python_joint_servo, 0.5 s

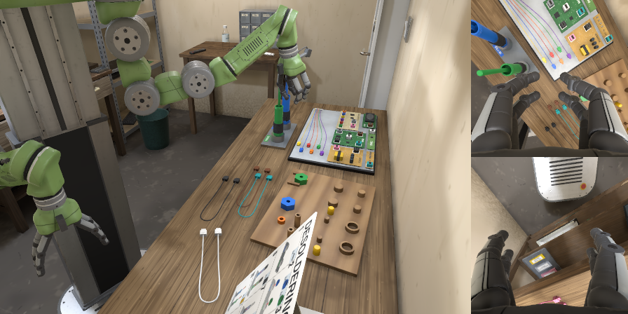R joints -15 -57 59 110 119 149 49, 272 -146 842, 0 0 -100, 9 100 0, 126, tips 18 -74 147, 18 74 147, -18 74 147, -18 -74 147. L joints 57 3 86 37 116 146 -130, 335 637 1036, 5 25 -97, 98 -20 0, 31, tips 19 24 147, 18 -24 147, -18 -23 146, -18 24 147. Torso joints 679. Base. Camera 959 -232 1427, -63 58 -51, 69 72 -3
right.servo_j([-0.259, -0.989, 1.034, 1.929, 2.081, 2.598, 0.854])
right.gripper.move(0.126)
right.move_thumb(0.018, -0.074, 0.147)
right.move_index(0.018, 0.074, 0.147)
right.move_middle(-0.018, 0.074, 0.147)
right.move_ring(-0.018, -0.074, 0.147)
left.servo_j([1.001, 0.053, 1.499, 0.646, 2.021, 2.548, -2.270])
left.gripper.move(0.031)
left.move_thumb(0.019, 0.024, 0.147)
left.move_index(0.018, -0.024, 0.147)
left.move_middle(-0.018, -0.023, 0.146)
left.move_ring(-0.018, 0.024, 0.147)
torso.move(0.679)
base.move(0.000, 0.000, 0.000)

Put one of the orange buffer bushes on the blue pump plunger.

right.servo_j([-0.259, -0.988, 1.032, 1.929, 2.081, 2.598, 0.854])
left.servo_j([0.723, -0.116, 1.336, 0.969, 2.089, 2.302, -1.969])
left.gripper.move(0.032)
left.move_thumb(0.019, 0.023, 0.147)
left.move_middle(-0.018, -0.024, 0.147)
left.move_ring(-0.018, 0.023, 0.146)
